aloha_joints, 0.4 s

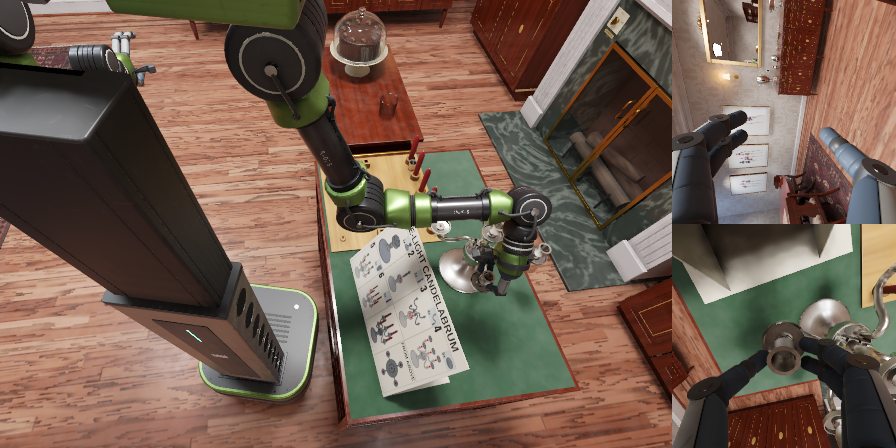R joints 86 15 86 -39 -98 -99, 46 -704 1019, 3 1 -100, 99 10 3, 31, tips 0 -24 144, 12 25 146, -12 25 146. L joints 14 -19 140 0 -81 0, 501 325 1233, 95 24 -18, -17 -4 -98, 80, tips 0 49 146, 12 -48 147, -12 -48 147. Torso joints 824. Base. Camera -347 -345 1817, 53 5 -85, 12 -99 2
[0.244, -0.334, 2.442, -0.005, -1.414, 0.001, 0.63, 0.000, 0.049, 0.146, 0.012, -0.048, 0.147, -0.012, -0.048, 0.147, 1.509, 0.266, 1.505, -0.676, -1.710, -1.734, 0.25, 0.000, -0.024, 0.144, 0.012, 0.025, 0.146, -0.012, 0.025, 0.146, 0.824, 0.000, 0.000, 0.000]

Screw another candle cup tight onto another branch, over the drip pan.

[0.243, -0.334, 2.442, -0.006, -1.415, 0.002, 0.63, 0.000, 0.049, 0.146, 0.012, -0.048, 0.146, -0.012, -0.048, 0.146, 1.523, 0.197, 1.597, -0.595, -1.483, -2.058, 0.03, 0.000, -0.015, 0.141, 0.012, 0.016, 0.144, -0.012, 0.016, 0.144, 0.824, 0.000, 0.000, 0.000]
